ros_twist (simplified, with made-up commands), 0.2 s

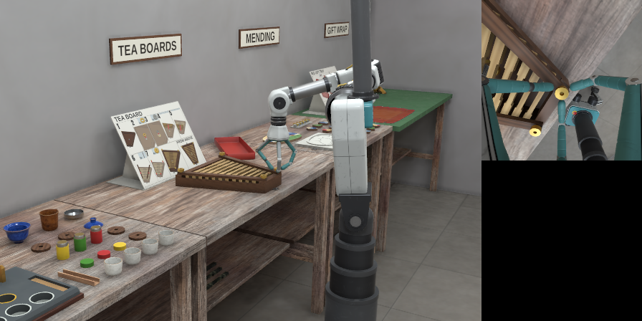R 319 -473 37, 0 -1 -100, -96 28 0, 34, tips 0 -23 167, 20 12 167, -20 11 167. Base. Camera -27 1683 687, 21 -94 -26, -97 -22 1

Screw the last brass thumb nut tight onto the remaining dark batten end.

twist: {linear: {x: -0.002, y: 0.004, z: 0.001}, angular: {x: 0.00, y: 0.01, z: 0.72}}
gripper: {position: 0.034}
thumb: {thumb_x: 0.000, thumb_y: 0.000, thumb_z: 0.000}
index: {index_x: 0.000, index_y: 0.000, index_z: 0.000}
middle: {middle_x: 0.000, middle_y: 0.000, middle_z: 0.000}
cmd_vel: {linear: {x: 0.000, y: 0.000}, angular: {z: 0.00}}
